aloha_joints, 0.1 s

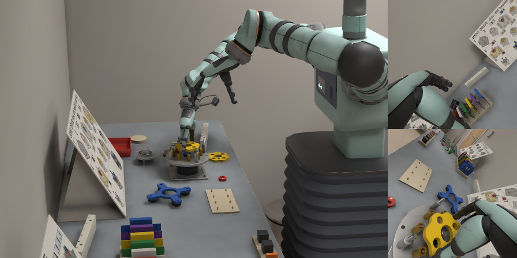R joints 60 76 -80 102 121 -36 -37, 447 -260 103, 1 1 -100, 42 91 1, 50, tips 13 -4 105, 13 79 106, 6 38 52. L joints 99 88 -70 126 110 -91 91, 437 239 405, 0 0 -100, -100 0 0, 81, tips 13 10 103, 18 -89 104, 3 -90 105. Torso joints 307. Base. Camera 646 1688 859, -11 -94 -34, -99 11 0
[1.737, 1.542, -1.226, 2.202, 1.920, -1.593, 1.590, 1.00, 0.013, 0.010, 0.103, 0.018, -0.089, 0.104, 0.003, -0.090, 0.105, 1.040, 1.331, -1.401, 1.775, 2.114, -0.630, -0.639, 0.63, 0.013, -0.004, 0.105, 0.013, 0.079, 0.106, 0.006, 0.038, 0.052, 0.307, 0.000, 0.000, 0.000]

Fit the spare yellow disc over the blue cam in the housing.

[1.737, 1.542, -1.226, 2.203, 1.921, -1.593, 1.591, 1.00, 0.013, 0.010, 0.103, 0.018, -0.089, 0.104, 0.003, -0.090, 0.105, 1.024, 1.314, -1.404, 1.762, 2.093, -0.608, -0.641, 0.44, 0.013, 0.003, 0.107, 0.013, 0.072, 0.107, 0.006, 0.038, 0.052, 0.307, 0.000, 0.000, 0.000]
